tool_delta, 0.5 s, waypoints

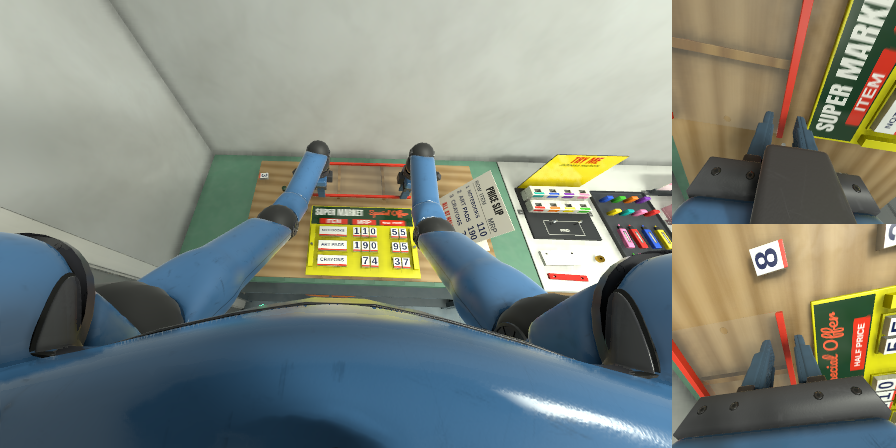R 282 784 536, 0 100 0, -3 0 -100, 30. L -59 785 546, 0 100 0, -3 0 -100, 30. Base. Camera 1667, 0 90 44, 100 0 0

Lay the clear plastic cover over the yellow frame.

R500501525 L500501524500500500500 B500500500
